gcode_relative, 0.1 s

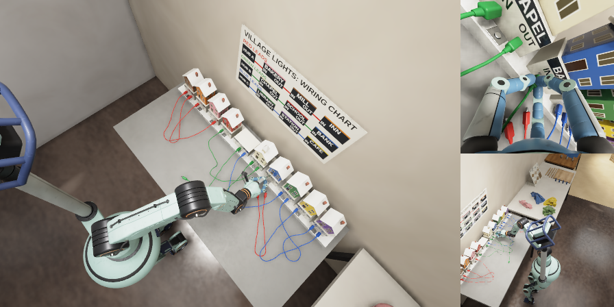R 646 -211 61, 89 -2 -45, 21 -87 45, 4, tips 0 -12 144, 4 2 143, -11 8 145. Base. Camera 262 -276 1247, 27 23 -93, 74 -67 5

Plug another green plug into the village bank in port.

G91 G1 X2.0 Y0.1 Z-0.5 A0.0 B0.0 C0.0 S0.1
M100 (thumb) 0.0 2.0 -1.5
M100 (index) -2.7 -2.3 -1.4
M100 (middle) 2.4 -1.0 -2.0
